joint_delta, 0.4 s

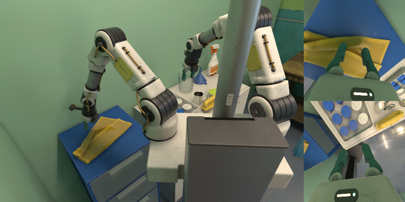R joints -26 27 5 98 -3 43 2, 470 57 233, 18 11 -98, 50 -87 -1, 36. L joints 53 40 -12 115 40 9 -27, 244 565 84, 12 29 -95, 95 -30 3, 36. Torso joints 779. Camera -457 126 748, 80 12 -59, 10 -99 -6

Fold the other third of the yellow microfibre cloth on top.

R499499500501500500501500 L241665305298506694822500
